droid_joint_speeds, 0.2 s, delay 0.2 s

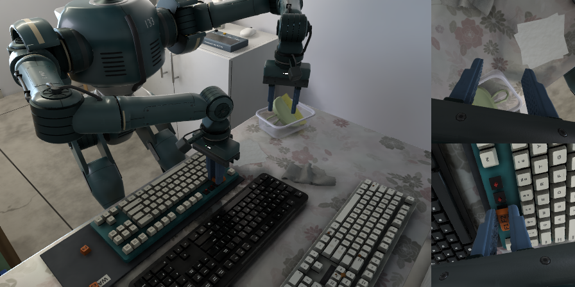R joints 91 13 -98 87 -89 82 -22, 456 4 50, 0 0 -100, -99 -11 0, 15. L joints 112 51 -106 102 104 -88 -5, 459 239 162, 1 0 -100, -81 -58 -1, 50. Torso joints 272. Base. Camera 912 -395 599, -61 53 -59, 66 75 0

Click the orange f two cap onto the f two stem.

[-0.03, -0.04, -0.03, -0.07, 0.00, 0.00, 0.02, 1.00, 0.00, 0.00, 0.00, 0.00, 0.00, 0.00, 0.00, 0.55, 0.000, 0.000, 0.000, 0.00]
